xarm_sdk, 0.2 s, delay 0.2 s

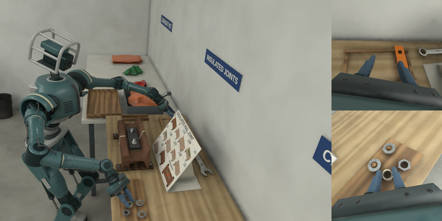R 607 -390 31, 67 -19 -72, -28 -96 0, 28. L 659 411 119, 72 10 -69, 15 -99 1, 61. Base. Camera 890 -1324 1018, -15 88 -45, 97 21 9
right.set_servo_cartesian([607.3, -390.3, 30.9, -179.8, -44.2, -16.4])
right.set_gripper_position(216)
left.set_servo_cartesian([659.0, 410.8, 119.4, 178.9, -46.6, 9.6])
left.set_gripper_position(469)
base.move(0.0, 0.0, 0.0)

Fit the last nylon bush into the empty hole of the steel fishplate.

right.set_servo_cartesian([604.6, -376.0, 65.9, -179.8, -44.2, -14.9])
right.set_gripper_position(133)
left.set_servo_cartesian([659.0, 410.6, 119.7, 178.9, -46.8, 9.5])
base.move(0.1, 0.1, 0.0)
